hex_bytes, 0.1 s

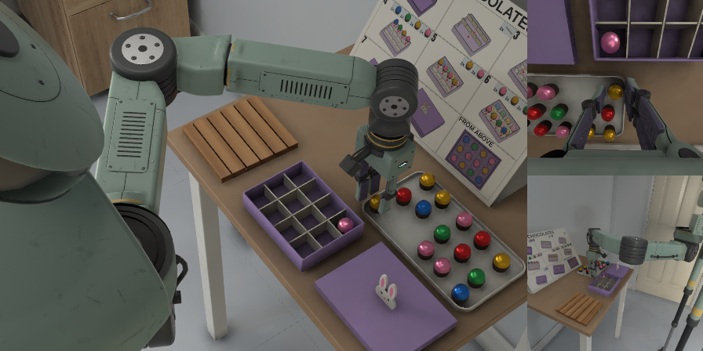R 188 1010 805, 0 100 0, -58 1 82, 32. Base. Camera 1054, 0 76 64, 100 0 0

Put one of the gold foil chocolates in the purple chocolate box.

7FE80480B800800800BC6800800800
